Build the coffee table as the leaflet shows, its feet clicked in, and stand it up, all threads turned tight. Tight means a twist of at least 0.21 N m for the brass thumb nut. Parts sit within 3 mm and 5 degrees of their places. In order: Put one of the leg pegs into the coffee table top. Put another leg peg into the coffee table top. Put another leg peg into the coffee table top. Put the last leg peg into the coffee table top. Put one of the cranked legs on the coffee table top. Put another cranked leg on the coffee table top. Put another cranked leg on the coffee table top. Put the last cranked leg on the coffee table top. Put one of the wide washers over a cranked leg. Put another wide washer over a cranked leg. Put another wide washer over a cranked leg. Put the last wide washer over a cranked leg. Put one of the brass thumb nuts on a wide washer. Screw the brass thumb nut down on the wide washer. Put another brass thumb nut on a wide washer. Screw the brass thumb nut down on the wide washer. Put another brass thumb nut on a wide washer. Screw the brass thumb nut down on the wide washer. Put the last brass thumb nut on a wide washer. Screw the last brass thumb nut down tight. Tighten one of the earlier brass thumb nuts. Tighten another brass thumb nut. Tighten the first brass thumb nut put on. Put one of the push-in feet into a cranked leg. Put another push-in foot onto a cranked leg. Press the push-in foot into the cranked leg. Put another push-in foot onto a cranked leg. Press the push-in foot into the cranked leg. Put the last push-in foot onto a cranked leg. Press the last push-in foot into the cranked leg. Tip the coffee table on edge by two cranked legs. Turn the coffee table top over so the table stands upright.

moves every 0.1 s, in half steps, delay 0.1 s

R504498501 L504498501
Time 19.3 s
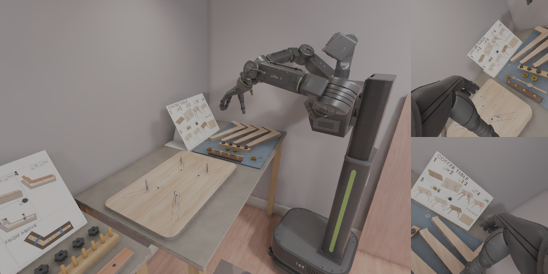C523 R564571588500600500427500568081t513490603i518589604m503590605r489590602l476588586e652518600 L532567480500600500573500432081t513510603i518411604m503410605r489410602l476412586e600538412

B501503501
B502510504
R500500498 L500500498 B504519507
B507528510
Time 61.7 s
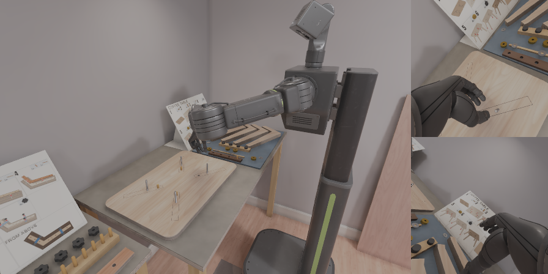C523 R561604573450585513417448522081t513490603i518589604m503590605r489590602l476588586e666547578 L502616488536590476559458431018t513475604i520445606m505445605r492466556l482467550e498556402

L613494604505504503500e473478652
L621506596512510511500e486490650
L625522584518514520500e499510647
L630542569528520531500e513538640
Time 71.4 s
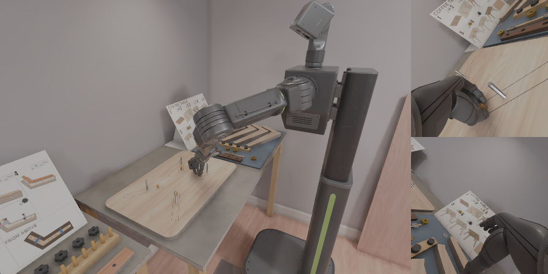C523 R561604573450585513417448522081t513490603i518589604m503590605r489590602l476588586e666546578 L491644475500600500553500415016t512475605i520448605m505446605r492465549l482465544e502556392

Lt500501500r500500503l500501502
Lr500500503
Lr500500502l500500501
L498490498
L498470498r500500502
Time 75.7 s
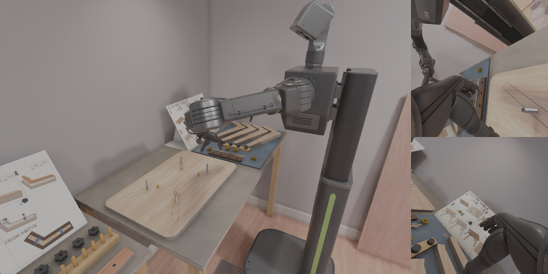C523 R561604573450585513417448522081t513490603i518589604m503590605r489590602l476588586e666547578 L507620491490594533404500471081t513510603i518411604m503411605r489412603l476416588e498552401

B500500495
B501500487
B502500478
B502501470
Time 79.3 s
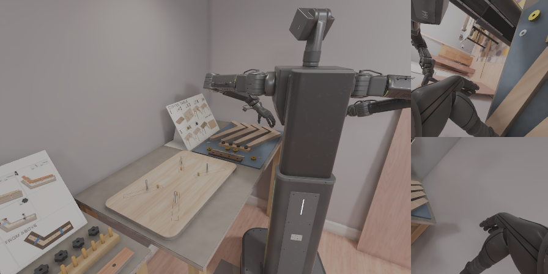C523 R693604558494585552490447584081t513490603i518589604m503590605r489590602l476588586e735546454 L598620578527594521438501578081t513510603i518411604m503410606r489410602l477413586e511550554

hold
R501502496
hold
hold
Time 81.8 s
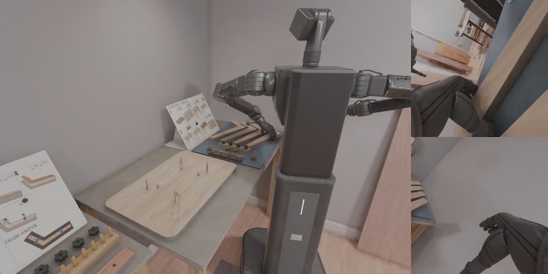C523 R693603558494585552490447584081t513490603i518589604m503590605r489590602l476588586e735546454 L605646583527594521438500578065t513499605i517420605m504421605r490421602l477420590e525565559

hold
Lt500494500i501505500m500505500r500505500l500503501
hold
Lt500494500i500505500m500505500r500505500l500503501
Lt500495500i500506500m500505500r500505500l500507501
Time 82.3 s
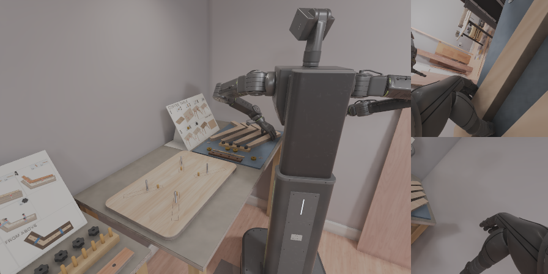C523 R693603558494585552490447584081t513490603i518589604m503590605r489590602l476588586e735546454 L606646583527594521438500578057t513494604i517422605m504426605r490425602l477423591e525565559

Lt500495500i500507500m500505500r500505500l500508501
Lt500495500m500505500r500505500
Lt500495500i501507501m500505500r500505500l500505500
Lt500501500i501507501m500505500r500505500l500505500
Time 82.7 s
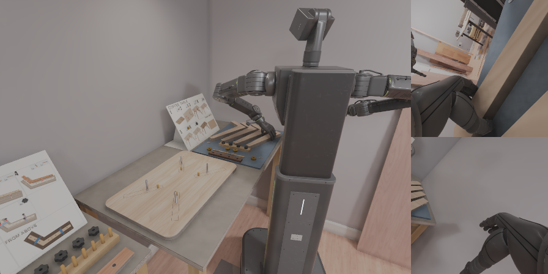C523 R693603558494585552490447584081t513490603i518589604m503590605r489590602l476588586e735546454 L606646583527594521438500578050t513491604i517425605m504431605r490431602l477431592e525565559

Lm499500500r500505500l500505500
Li501505500m500499500r500499500l500505500
Ll500505500
Li501505500r500499500l500505500
Ll500505500
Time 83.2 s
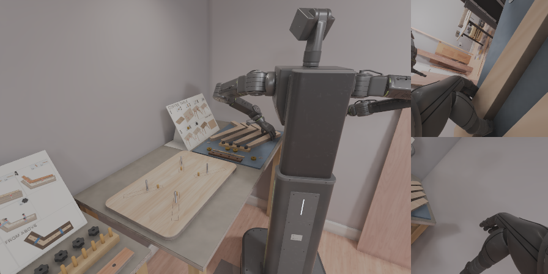C523 R693603558494585552490447584081t513490603i518589604m503590605r489590602l476588586e735546454 L606646583527594521438500578051t513493604i517427605m504432606r490432602l477439592e525565559

Li500505500l500505500
Ll500505500
Li500505500l500505500
Li501506500l501505500
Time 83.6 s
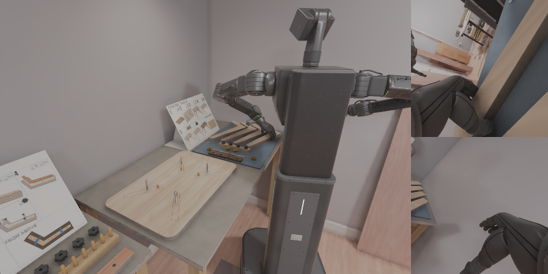C523 R693603558494585552490447584081t513490603i518589604m503590605r489590602l476588586e735546454 L606646583527594521438500578050t513493604i517428605m504432606r490432602l476445592e525565559

Ll501506500
Ll500505500
Li501505500l500505500
Li501505500l500505500
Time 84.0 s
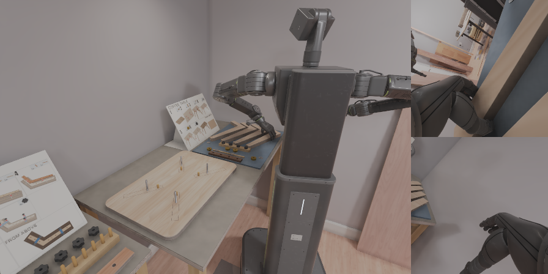C523 R693603558494585552490447584081t513490603i518589604m503590605r489590602l476588586e735546454 L606646583527594521438500578049t513493604i517430605m504432606r490432602l477452592e525565559

hold
Li500505500
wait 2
Lt500493500i501503500m500502499r500501500l499491501
Lt501481498i500509500m500505499r500502500l500479500
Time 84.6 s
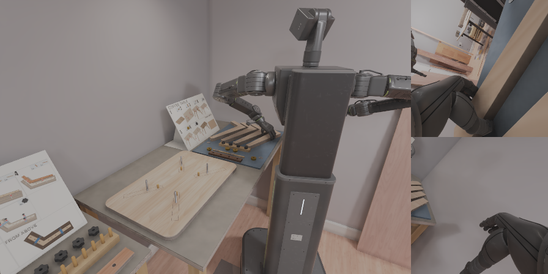C523 R693603558494585552490447584081t513490603i518589604m503590605r489590602l476588586e735546454 L606646583527594521438500578049t513493604i517431605m504432606r490432602l477456592e525565559

Lt502471494i500515498m500508498r500504499
Lt502470492i500517497m500509498r500505499
Lt502470492i500518497m500512498l501498499
Lm500513497l500502500
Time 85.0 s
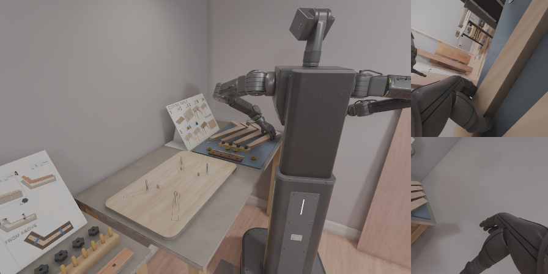C523 R693603558494585552490447584081t513490603i518589604m503590605r489590602l476588586e735546454 L606646583527594521438500579043t513488604i517432605m503432605r489432602l477436592e525565559

hold
Lt501470492
hold
L496500499
L500484500
L502464500
L508434502t500473493i501515498m501511498
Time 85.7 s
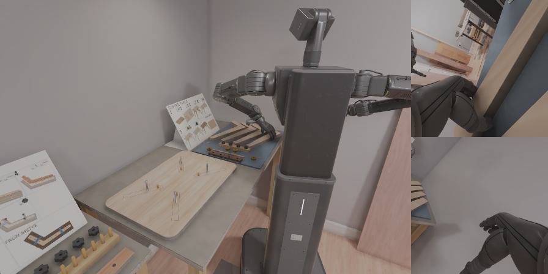C523 R693603558494585552490447584081t513490603i518589604m503590605r489590602l476588586e735546454 L606646583527594521438500579043t513488605i517433605m503433605r489432602l477438592e525565559

L506416499504500501500t500470491i501517497r501505500e507462514
L490406500516508499500t499472493i501515498e494452509
L467412499533520501500t499469491i500516497m500511497e474448496
L441432498547528502500r500505499e457454482
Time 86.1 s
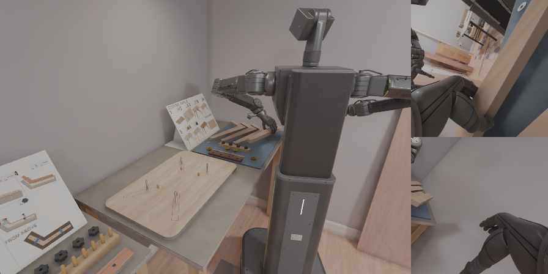C523 R693603558494585552490447584081t513490603i518589604m503590605r489590602l476588586e735546454 L606633584527593524439498579043t514488605i518433605m504433605r490433602l477438592e522557560

L426454494556534504500
L418468492560536505500
L416476490562536505500
L417480488562534507500
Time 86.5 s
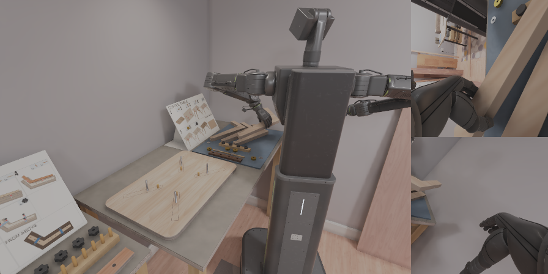C523 R693603558494585552490447584081t513490603i518589604m503590605r489590602l476588586e735546454 L596623585533583545454472584043t514488605i518433605m504433605r490433602l477438592e510549553

L417484486564532508500
L417488484563530510500
L416492482565528512500
L417496478566526514500
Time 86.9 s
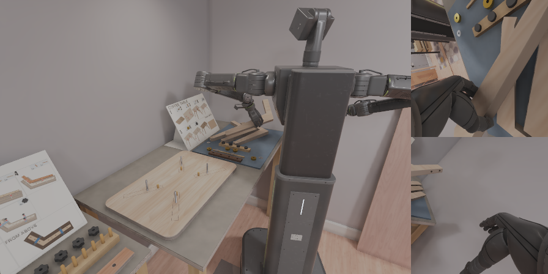C523 R693603558494585552490447584081t513490603i518589604m503590605r489590602l476588586e735546454 L582619584541563566472440575043t514488605i518433605m504433605r490433602l477438592e496547540

L419498476566524516500
L420504474566522518500
L420506474565520520500
L420510473567518523500
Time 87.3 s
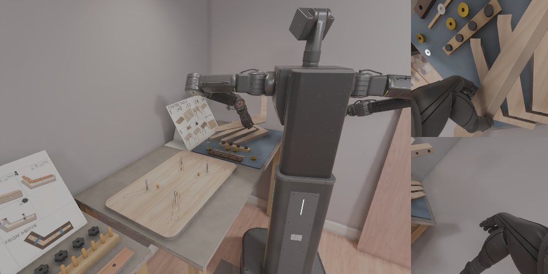C523 R693603558494585552490447584081t513490603i518589604m503590605r489590602l476588586e735546454 L568617582548538580488413548043t514488605i518433605m504433605r490433602l477438592e486548522

L422512471566518526500
L426514474563516530500
L427514476562516536500
L432510483559516539500
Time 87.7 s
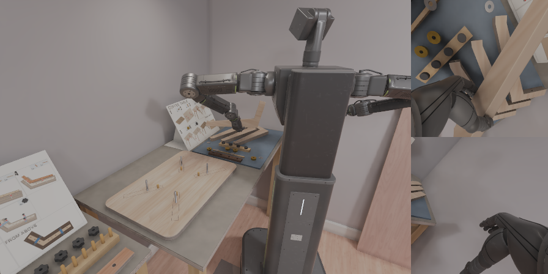C523 R693603558494585552490447584081t513490603i518589604m503590605r489590602l476588586e735546454 L554618578552513584505401512043t513488604i518433605m504433605r490432602l477438592e482547507

L437504490556514543500t499470492m500512497
L442496502553514548500
L448484515548514553500
L454470533543516556500
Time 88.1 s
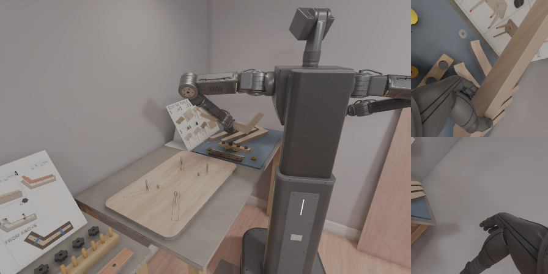C523 R693603558494585552490447584081t513490603i518589604m503590605r489590602l476588586e735546454 L543618577558499581529407478043t512488604i518433605m503432605r490432602l477438592e481546503

L459458548538516559500
L466444564532518562500t503470492
L469432577527520563500
L474420591521524564500
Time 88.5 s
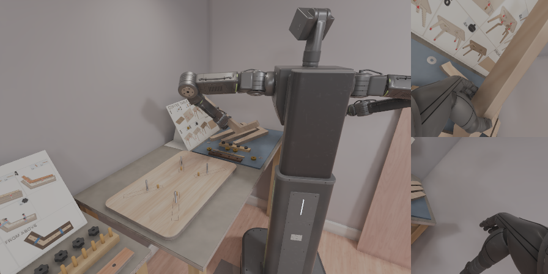C523 R693603558494585552490447584081t513490603i518589604m503590605r489590602l476588586e735546454 L536612585566502575554430454043t510488604i518433605m503432605r490431602l477438592e481545501

L479416596516524561500
L486430575511520545500
L492454545506512528500
L495474523505508515500t504470491i499516497
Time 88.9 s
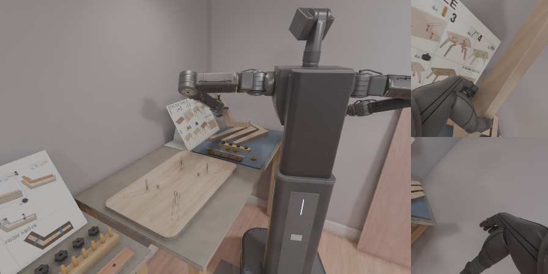C523 R693603558494585552490447584081t513490603i518589604m503590605r489590602l476588586e735546454 L533599601572520566567457440043t511488604i518433605m503432605r490431602l477438592e481543500

L497482516502506511500
L497486516502506511500
L497486516502504511500t505470492
L497486516502504511500
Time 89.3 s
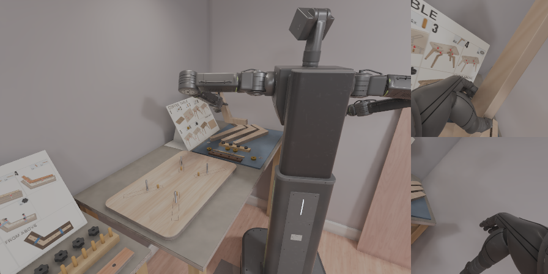C523 R693603558494585552490447584081t513490603i518589604m503590605r489590602l476588586e735546454 L532595605573525563568464436043t511488604i516433605m503433605r489432602l477438592e481542501

L495486515502504511500
Re512504539 L495488513502506511500e506504546
Re512504539 L494488511502504511500e508496549
L492488509500504510500
